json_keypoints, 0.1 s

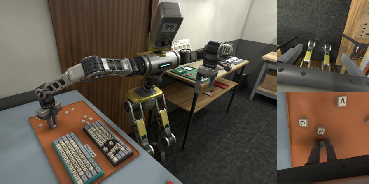R -5 -677 18, 0 0 -100, -49 87 0, 17. L 398 13 243, 0 0 -100, 0 -100 0, 110. Base. Camera 822 -720 619, -71 52 -47, 57 82 4
{"right": {"points": [-5.4, -676.7, 137.6, 4.2, -692.6, 17.6, -14.0, -660.5, 17.6]}, "left": {"points": [398.4, 13.6, 363.0, 398.6, -51.6, 243.0, 398.3, 78.4, 242.9]}, "base": [0.0, 0.0, 0.000]}

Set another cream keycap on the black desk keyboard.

{"right": {"points": [-3.5, -675.7, 155.0, 4.8, -688.9, 35.0, -10.8, -662.2, 34.9]}, "left": {"points": [398.6, 13.5, 362.9, 398.8, -51.7, 243.0, 398.5, 78.3, 242.8]}, "base": [0.2, 0.0, 0.000]}
